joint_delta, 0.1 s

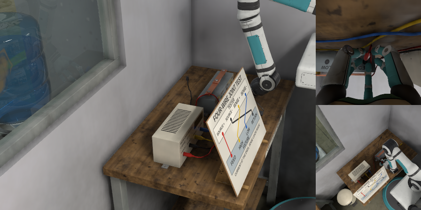R joints 1 67 134 3 -67 -34, 472 -20 38, 72 -6 -69, 61 54 58, 34, tips 0 -25 147, 24 -7 147, 15 20 146, -15 20 147, -24 -7 146. Torso joints 835. Base. Camera -12 1611 1069, 38 -77 -51, -91 -42 -5

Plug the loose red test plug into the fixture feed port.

R502496497499507499493t500505500i495501500m498497500r503496500l504501500
